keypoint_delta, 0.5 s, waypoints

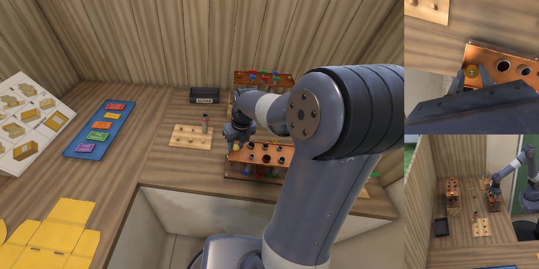R 132 547 425, 0 100 0, 92 0 38, 36. Base. Camera 702, 0 74 67, 100 0 0

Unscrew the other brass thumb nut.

R500500500514500508485500492 B500500500
